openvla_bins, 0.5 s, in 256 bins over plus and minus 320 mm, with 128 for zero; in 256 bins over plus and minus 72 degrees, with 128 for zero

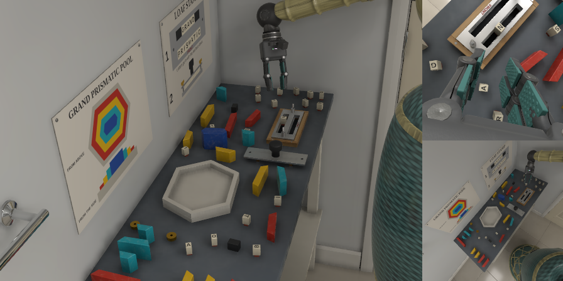R 220 -188 1877, 11 99 6, -99 11 -9, 34. Base. Camera 1791, -5 -85 -52

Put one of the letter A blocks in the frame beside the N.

128 129 138 125 121 124 79 128 128 128
